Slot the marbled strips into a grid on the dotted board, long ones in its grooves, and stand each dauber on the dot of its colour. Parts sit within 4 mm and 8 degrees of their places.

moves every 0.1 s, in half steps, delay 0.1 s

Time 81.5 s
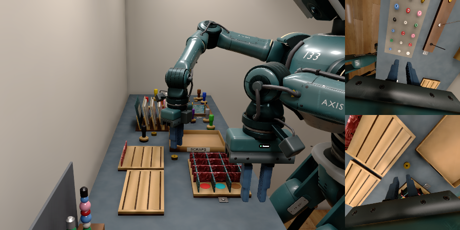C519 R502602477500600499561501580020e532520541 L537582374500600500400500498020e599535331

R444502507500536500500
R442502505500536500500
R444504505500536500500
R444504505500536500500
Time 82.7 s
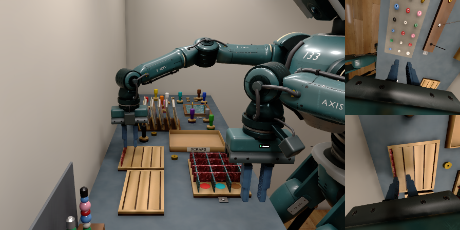C519 R464603481499600499600501508020e528536518 L537582374500600500400500498020e599535331

R484500502500510500500
hold
hold
hold
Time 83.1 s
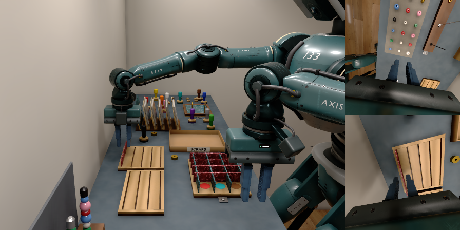C519 R461603481500600499600500502020e528537514 L537582374500600500400500498020e599535331

R498516500502500502500
R498534500
R500538500
R498530500
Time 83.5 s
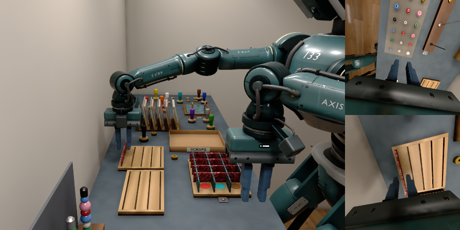C519 R461608481499600500600501502020e528541513 L537582374500600500400500498020e599535331

R500518500
hold
R498500502500500502500
R498498500500500502480
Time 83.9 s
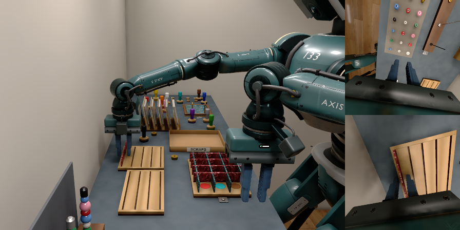C519 R461611481499600500600501502020e529542512 L537582374500600500400500498020e599535331

hold
hold
hold
hold
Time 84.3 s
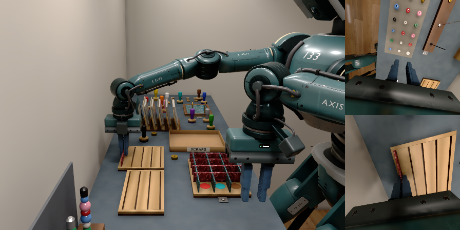C519 R461611481498600500600502502003e528542513 L537582374500600500400500498020e599535331

hold
R500466498
R503436495500496500500
R525440482500482500500
R550468468500470498500e500446536
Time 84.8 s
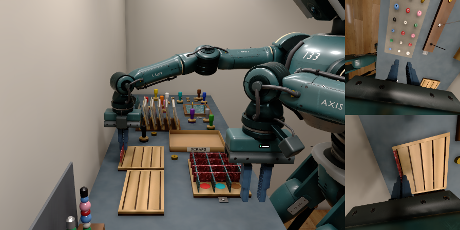C519 R462602480498600500600502504002e528535517 L537582374500600500400500498020e599535331

R559484462500464498500
R561492460500464498500
R560496458500462500500
R559498460500462500500
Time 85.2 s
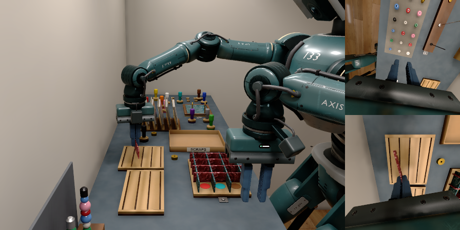C519 R475599472498600500595501531002e528526522 L537582374500600500400500498020e599535331

R561498460500464498500
R560496458500464498500
R560496458500462500500
R558496458500462500500
